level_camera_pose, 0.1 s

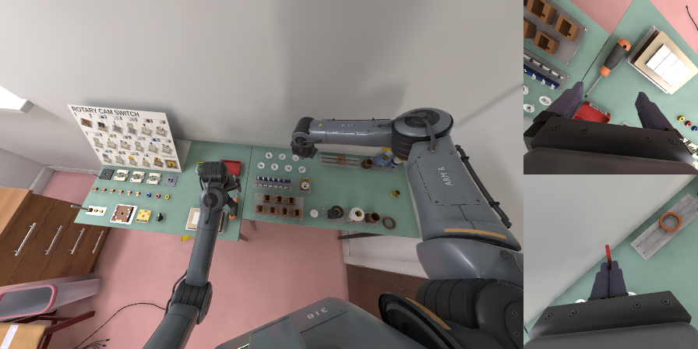R 225 731 438, 34 83 44, 79 1 -62, 6. L -144 695 211, 0 100 0, -94 0 -33, 94. Base. Camera 820, 0 92 39, 100 0 0
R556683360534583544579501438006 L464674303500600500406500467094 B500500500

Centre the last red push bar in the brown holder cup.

R559677355534583545580500440000
